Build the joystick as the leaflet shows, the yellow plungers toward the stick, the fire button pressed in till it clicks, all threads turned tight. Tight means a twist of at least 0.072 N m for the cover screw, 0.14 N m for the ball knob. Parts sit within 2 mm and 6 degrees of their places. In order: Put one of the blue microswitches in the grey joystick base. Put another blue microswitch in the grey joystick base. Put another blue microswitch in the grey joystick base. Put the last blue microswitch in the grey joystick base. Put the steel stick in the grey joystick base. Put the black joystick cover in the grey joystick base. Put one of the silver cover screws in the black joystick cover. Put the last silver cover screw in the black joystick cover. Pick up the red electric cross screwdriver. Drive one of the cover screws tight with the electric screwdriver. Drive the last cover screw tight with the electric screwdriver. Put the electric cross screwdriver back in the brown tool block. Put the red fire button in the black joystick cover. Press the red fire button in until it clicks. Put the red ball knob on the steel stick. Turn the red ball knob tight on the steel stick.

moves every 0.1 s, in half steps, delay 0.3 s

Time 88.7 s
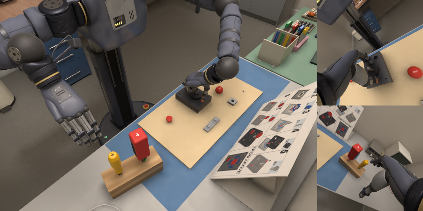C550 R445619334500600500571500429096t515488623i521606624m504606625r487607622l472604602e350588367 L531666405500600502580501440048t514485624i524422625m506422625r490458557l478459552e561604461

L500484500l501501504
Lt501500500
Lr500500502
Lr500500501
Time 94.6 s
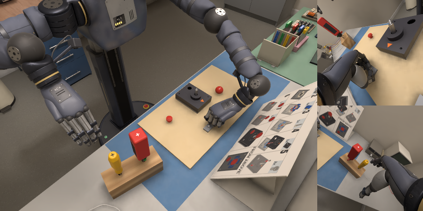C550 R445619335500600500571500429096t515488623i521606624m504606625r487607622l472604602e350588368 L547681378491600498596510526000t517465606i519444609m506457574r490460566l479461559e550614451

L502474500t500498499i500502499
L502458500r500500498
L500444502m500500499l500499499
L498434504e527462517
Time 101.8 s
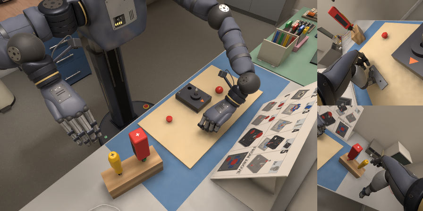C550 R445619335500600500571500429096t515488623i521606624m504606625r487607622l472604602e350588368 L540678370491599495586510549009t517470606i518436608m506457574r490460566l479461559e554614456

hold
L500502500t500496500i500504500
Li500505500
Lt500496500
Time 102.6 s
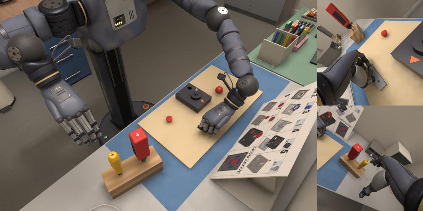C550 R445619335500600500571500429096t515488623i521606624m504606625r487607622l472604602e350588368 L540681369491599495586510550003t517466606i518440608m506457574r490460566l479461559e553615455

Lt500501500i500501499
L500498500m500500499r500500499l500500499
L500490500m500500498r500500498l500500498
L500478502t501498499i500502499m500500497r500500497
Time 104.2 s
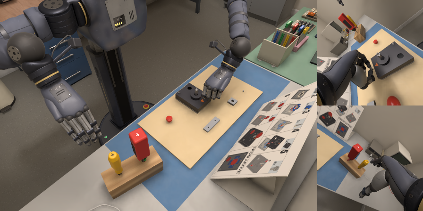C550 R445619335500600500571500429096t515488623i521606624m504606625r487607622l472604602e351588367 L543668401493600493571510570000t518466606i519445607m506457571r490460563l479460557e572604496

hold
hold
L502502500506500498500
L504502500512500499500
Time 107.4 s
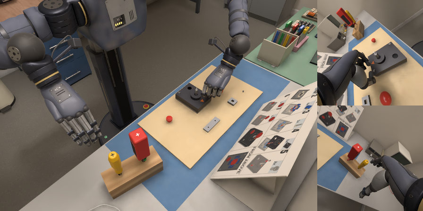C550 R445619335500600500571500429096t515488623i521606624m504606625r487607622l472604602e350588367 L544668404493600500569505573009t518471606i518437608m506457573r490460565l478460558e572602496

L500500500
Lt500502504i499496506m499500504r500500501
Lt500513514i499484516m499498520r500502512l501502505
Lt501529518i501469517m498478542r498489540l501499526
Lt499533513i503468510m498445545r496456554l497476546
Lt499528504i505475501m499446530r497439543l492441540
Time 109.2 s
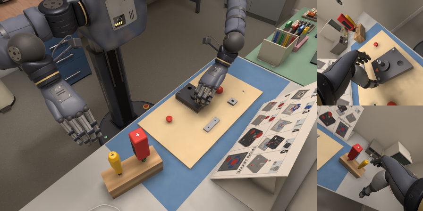C550 R445619335500600500571500429096t515488623i521606624m504606625r487607622l472604602e350588367 L539664399498600495570505571075t515496624i521407625m504407625r487406622l473409609e572598491

L423458446483506483500t500498500i500504500l499499499
L423458446481506485500i500503500r500501500l499498498e469460432
L423460446481506485500t499500500i500499500m500501500l499497498
L423460444483506483500t500497500i500501500m500501500
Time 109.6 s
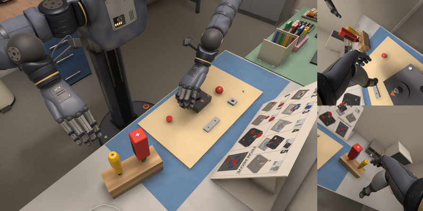C550 R445619334500600500571500429096t515488623i521606624m504606625r487607622l472604602e350588367 L520654385512597481575504567062t515489624i521412625m504412626r487415622l474417611e569589477

L423460444483506483500t499500500i500503500m500502500
L425462446483506483500t500497500i500502500m500501500
L425460446481508483500t500501500i500502500m500502500
L425460446481508483500
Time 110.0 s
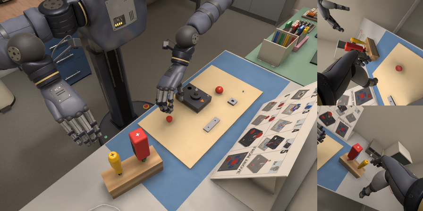C550 R445619335500600500571500429096t515488623i521606624m504606625r487607622l472604602e351589367 L506646373521593469578503563060t515489624i521414626m504415625r488417622l473416609e561581461

L425460446483506483500t500502500
L425462446483506483500e441510445
L428464448483506485500e444540449
L444472461487504489500e452544460
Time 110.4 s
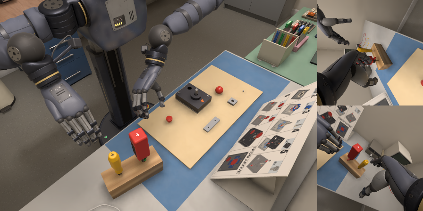C550 R445619335500600500571500429096t515488623i521606624m504606625r487607622l472604602e351589367 L487635359533583454582500558056t515488624i521417625m504417625r487416622l472415609e549578446

L463480474490504492500e465530474
L483490487e485516489
hold
L502500500498500500500
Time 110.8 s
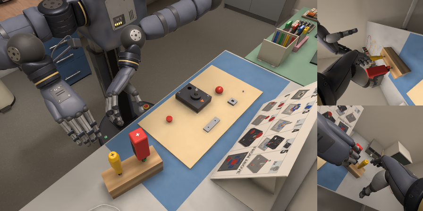C550 R445619334500600500571500429096t515488623i521606624m504606625r487607622l472604602e350588367 L472627347539573444583497555057t515489624i521417625m504417625r487416622l472415609e537584435

hold
hold
L507514488
L515530475500498500500
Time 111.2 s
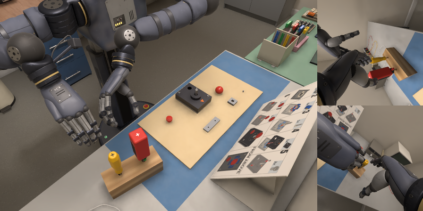C550 R445619334500600500571500429096t515488623i521606624m504606625r487607622l472604602e350588367 L470626345540571442584496554057t515489624i521417625m504417625r487416622l472415609e534586433

L520538467
L522540465500498500500e492540496
L522540467e492552498
L520538469
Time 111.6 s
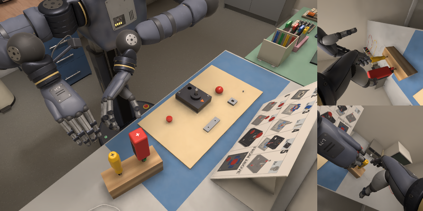C550 R445619335500600500571500429096t515488623i521606624m504606625r487607622l472604602e350588367 L471628343541571442584496554057t515489624i521417625m504417625r487416622l472415609e534588433

L519534473
L517528479
L509514488
L502504496
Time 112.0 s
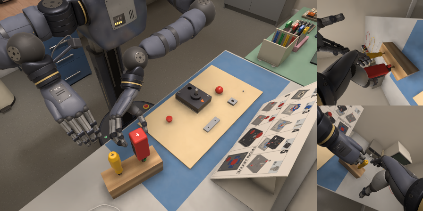C550 R445619334500600500571500429096t515488623i521606624m504606625r487607622l472604602e350587368 L476637336541571443583496556057t515489624i521417625m504417625r487416622l472415609e532597432

hold
hold
hold
hold
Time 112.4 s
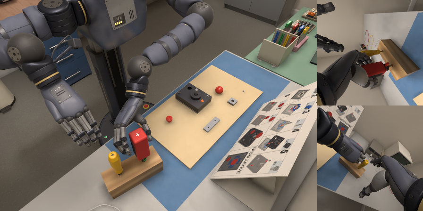C550 R445619334500600500571500429096t515488623i521606624m504606625r487607622l472604602e350587368 L479642331541571443583496556057t515489624i521417625m504417625r487416622l472415609e531599432

Rt505503501i500503499
Rt534524502i501513494m500508499r500503499
Rt557554489i503522488m500522494r499512496l498504497
Rt554581469i505532477m500536486r497525488l494507495
Rt517589453i505526479m500533484r496528483l491513489
Rt486568460m501521486l490516486
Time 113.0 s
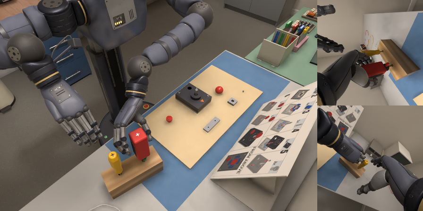C550 R445619334500600500571500429096t535499625i522613621m504611625r487608621l472604602e350587368 L479642332541571443583496556057t515489624i521417625m504417625r487416622l472415609e531599432

Ri501506494m501512490r498510492l493512489
Rt492511492i499498501m500505495l497506494
Rt496495505i493478517m499481512r500492506l499501498
Rt494480512i490445528m499430520r502455518l502478513
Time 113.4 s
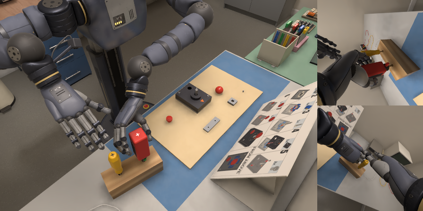C550 R445619334500600500571500429039t572589583i526639602m504646609r484636606l464614595e350587368 L479642332541571443583496556057t515489624i521417625m504417625r487416622l472415609e531599432

Rt482466512i493421521m501400488r505413499l510438511
Rt471457502i497429507m502419458r506414462l515423482
Rt471462494i500458497m503459451r505447446l513442460
Rt479476494l509477463
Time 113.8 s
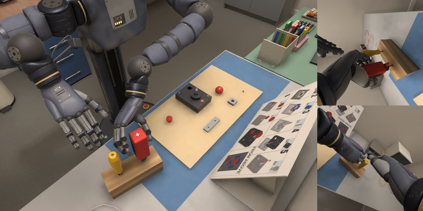C550 R445619334500600500571500429002t556590585i518606624m503606626r484612618l462608597e350587368 L479642332541571443583496556057t515489624i521417625m504417625r487416622l472415609e531599432

Rt489490496i500496499
Rt497496499i500498500l501500494
Rt497496498i501496499l500501496 Lt500495500i500505500m500505500r500505500l500506500
Rt499498499i500498500
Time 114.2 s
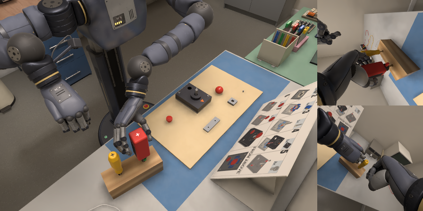C550 R445619335500600500571500429000t525548582i517550625m506544575r490541568l477538565e350587368 L479642332541571443583496556057t515489624i521417625m504417625r487416622l472415609e531599432

Rt498498499 Lt500495500i500505500m500505500r500505500l500506500
Lt500496500i500505500m500505500r500505500l500506500
Lt500496500i500505500m500505500r500505500l500506500
Lt500496500i500505500m500505500r500505500l500506500
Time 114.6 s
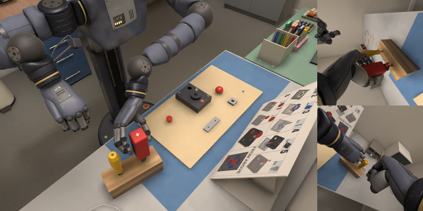C550 R445619334500600500571500429000t522545580i517548625m507543574r490540567l478539560e350587368 L479642332541571443583496556049t515485624i521421626m504421625r488421622l472420609e531599432

Lt500496500i500506500m500505500r500505500l500506500
Lt500501500i500506500m500501500r500505500l500506500
Lt500497500i500502500r500506500l500503500
Lt501489498i500503499m500501499r500504500
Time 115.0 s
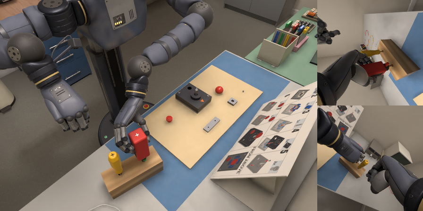C550 R445619334500600500571500429000t521544580i517547624m507543574r490540567l478539560e350587368 L479642332541571443583496556040t515482624i521426626m504426625r488426622l472427609e531599432

Lt501480496i500506498m500504499r500501500l501499500
Lt501478496i500508498r500502499l501500500
L500488500i500510498m500505499r500503499l501502500
L500466500m500506499l500502500
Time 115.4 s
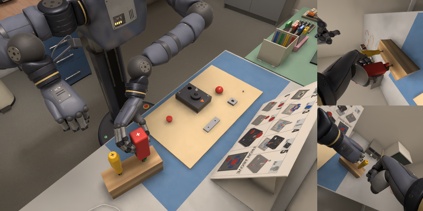C550 R445619334500600500571500429000t521544580i517547624m507543574r490540567l478539560e350587368 L479642332541571443583496556039t515482624i521429626m504428625r487430622l472430609e531599432

L500444500
L498428502t499481496
L500426508
L505428514500504500500
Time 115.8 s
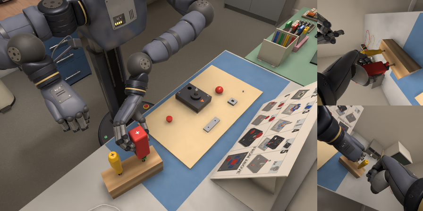C550 R445619334500600500571500429000t521544580i517547624m507543574r490540567l478539560e350587368 L479639331542571443583496556037t516480624i521428625m504428625r487429622l473430609e531597432

R508504508500496498500 L518448537500508500500
R525512519498488494500 L533476568500516500500e568486545
R544522534499480490500 L544494588498522502500e589498567
R562530547499472486500e510502491 L547500596500522502500e586502574
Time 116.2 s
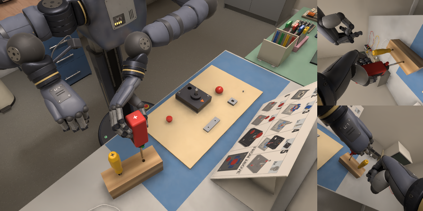C550 R445619334500600500571500430000t521544580i517547624m507543574r490540567l478539560e350587368 L479622334540571442584496554037t516481624i521428626m504429625r487429622l472430609e533589432

R569536554497468484500 L545502596500522500500e578504578
R567540553497468482500e521512479 L543506594502522500500e570504584
R567540553499466482500 L541502592502522500500e564498587
R569542554499466482500 L543504594502522500500t498481496r501503499l500502500e558504591
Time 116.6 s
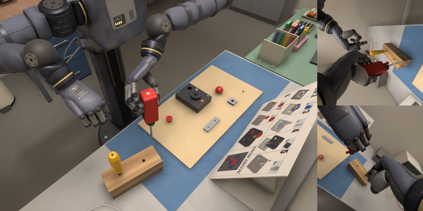C550 R456625343509600500582493443000t521544580i517547624m507543574r490540567l478539560e352588366 L488621353530570436592497540037t516481624i521428626m504429625r487429622l472431609e550587446

R571538554499466482500e538516468 L545500594500522500500e551504597
R571540556497466482500 L545502594500522500500e543508598
R571540554497468482500 L543504594502522500500e537514602
R570538552499468482500 L543502592502524500500e529512604
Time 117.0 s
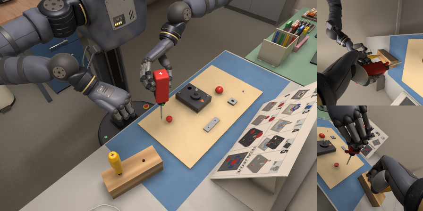C550 R470633353520598502591482463000t521544580i517547624m507543574r490540567l478539560e358591361 L495622371521571432597497526037t516481624i521428626m504429625r487429622l472431609e564588465

R570540552499466482500 L543502592500524500500
R570540552497466482500 L543502592500522500500t497481495
R572540552497466482500 L540508584502520500500
R572540552499466482500e575530474 L535516570502516500500
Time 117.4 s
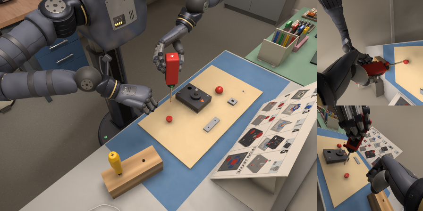C550 R488643367533594509594468491000t521544580i517547624m507543574r490540567l478539560e369598353 L506622394507570429600496506037t516481625i521428626m504429625r488430622l472431609e572591488

R566536547499470484500e580502472 L522520547502512500500
R554530539499476486500e583470472 L509522520
R546526534499478488500e589442472 L502522504
R550528535499476488500 L500516500
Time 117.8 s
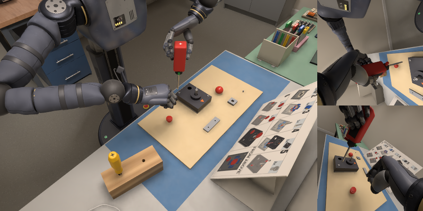C550 R505652380542589518588455516000t521544580i517547624m507543574r490540567l478539560e385606347 L513624411498570429600496493037t516481624i521429626m504429625r488430622l472431609e573596509

R560536541499472486500e621460490 L500506500
R560542543499472486500e606500501
R548546538499476488500e580528508 Lt496481496l501502500
R529546525498484492500e552542511
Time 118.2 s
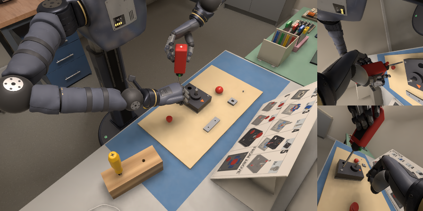C550 R517658388547585525578447532000t521544580i517547624m507543574r490540567l478539560e407596341 L513629413497571430600496491037t516481624i521429626m504429625r488430622l472431609e572598513

R511540511e520538507
R502532502
R498526500 L500498502
R498516500
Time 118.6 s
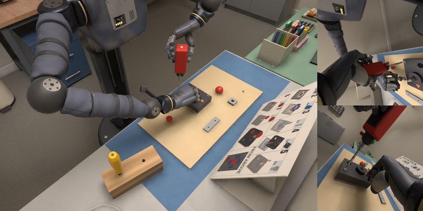C550 R526668396549581532568442544000t521544580i517547624m507543574r490540567l478539560e425599343 L514629413496571430600496491037t515481624i521429625m504429625r488429622l472431609e572598513

R498510500
hold
hold
Ri500501500
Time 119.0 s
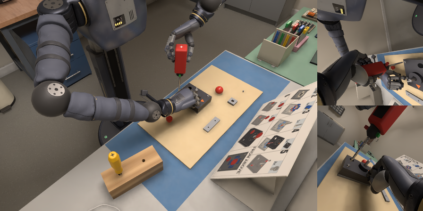C550 R526672396549581532568441544000t521544580i517547624m507543574r490540567l478539560e426604344 L514629413496571430600496491037t515481624i521429625m504429625r488429622l472431609e572598513

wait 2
Ri500503501 L502500498
L504502496
Ri499503501 L504506498
R500508500i499502500 L502508500
Ri499501500 L500510500
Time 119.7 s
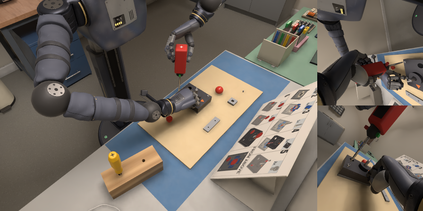C550 R526672396550581532568441544000t521544580i517547624m507543574r490540567l478539560e426604344 L514629413497571430600496491037t515481624i521429625m504429625r488429622l472431609e572599513

L500510500
L502508500
Ri499502501 L502506500
Ri499503501
